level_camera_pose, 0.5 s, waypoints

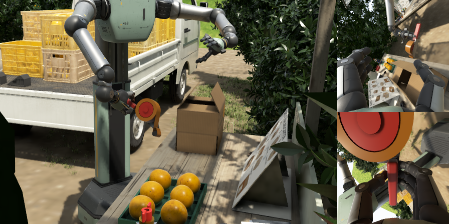R -167 490 1802, 39 40 83, -52 84 -17, 16, tips 0 -18 144, 23 18 147, 0 16 146, -23 15 146. L 177 260 1982, -71 18 -68, -24 85 48, 99, tips 0 59 145, 23 -58 147, 0 -58 147, -23 -58 147. Base. Camera 683, 1 28 96, 100 -3 0
R458623700539540583448584483016t500500500i500500500m500500500r500500500 L544565745429518432476585548099t500500500i500500500m500500500r500500500 B500500500

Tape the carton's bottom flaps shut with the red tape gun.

R464611695559535573439578512001t500522489i500482492m500486495r500491497 L544566743427534441506589544110t500506500i500495500m500495500r500495500
